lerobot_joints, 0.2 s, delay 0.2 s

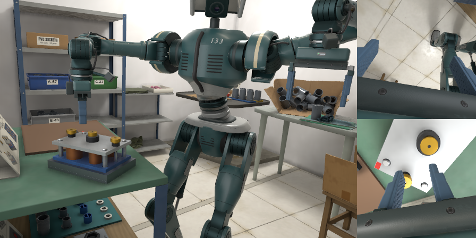R joints 93 39 -96 90 -88 86 86, 509 -193 157, 0 -1 -100, 58 81 -1, 38. L joints 30 114 -21 122 114 -88 21, 293 425 279, 0 0 -100, 0 -100 0, 110. Torso joints 381. Base. Camera 1037 505 361, -82 -53 -22, -55 83 5
{"right_j1.pos": 92.6, "right_j2.pos": 39.0, "right_j3.pos": -95.8, "right_j4.pos": 89.5, "right_j5.pos": -88.0, "right_j6.pos": 86.4, "right_j7.pos": 85.8, "right_grip.pos": 35, "left_j1.pos": 29.7, "left_j2.pos": 114.4, "left_j3.pos": -21.0, "left_j4.pos": 121.9, "left_j5.pos": 113.5, "left_j6.pos": -87.8, "left_j7.pos": 20.8, "left_grip.pos": 100, "t1.pos": 380.8, "forward.pos": 0.0, "left.pos": 0.0, "turn_left.pos": 0.0}

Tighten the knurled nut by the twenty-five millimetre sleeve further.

{"right_j1.pos": 93.5, "right_j2.pos": 36.3, "right_j3.pos": -95.8, "right_j4.pos": 90.6, "right_j5.pos": -87.6, "right_j6.pos": 86.6, "right_j7.pos": 39.8, "right_grip.pos": 35, "left_j1.pos": 29.7, "left_j2.pos": 114.5, "left_j3.pos": -20.8, "left_j4.pos": 121.8, "left_j5.pos": 113.7, "left_j6.pos": -88.0, "left_j7.pos": 20.8, "left_grip.pos": 100, "t1.pos": 379.3, "forward.pos": -0.1, "left.pos": -0.1, "turn_left.pos": 0.0}
